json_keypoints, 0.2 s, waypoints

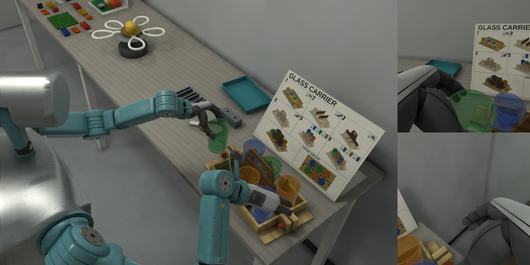R 597 -299 201, 60 21 -77, 34 -94 0, 90, tips 15 -6 124, 22 99 125, 4 99 125. L 662 23 195, 32 -52 -79, -85 -52 0, 70, tips 15 -4 124, 21 -90 125, 4 -89 125. Base. Camera 40 -683 1086, 44 57 -70, 80 -60 1
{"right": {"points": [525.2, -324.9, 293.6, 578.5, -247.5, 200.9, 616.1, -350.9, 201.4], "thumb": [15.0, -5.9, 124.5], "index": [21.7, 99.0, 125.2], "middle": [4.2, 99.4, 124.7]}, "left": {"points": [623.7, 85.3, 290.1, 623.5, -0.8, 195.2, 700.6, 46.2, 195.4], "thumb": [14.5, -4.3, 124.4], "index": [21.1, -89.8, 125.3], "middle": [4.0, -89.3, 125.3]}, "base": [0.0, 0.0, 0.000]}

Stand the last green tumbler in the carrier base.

{"right": {"points": [524.7, -324.9, 293.5, 578.0, -247.6, 200.8, 615.5, -350.5, 201.2], "thumb": [15.1, -5.8, 124.5], "index": [21.6, 98.9, 125.3], "middle": [4.3, 99.6, 124.7]}, "left": {"points": [627.2, 35.0, 289.8, 633.6, -47.4, 195.0, 698.1, -8.2, 195.3], "thumb": [15.6, -12.8, 124.4], "index": [21.0, -83.4, 125.4], "middle": [3.8, -85.9, 125.0]}}
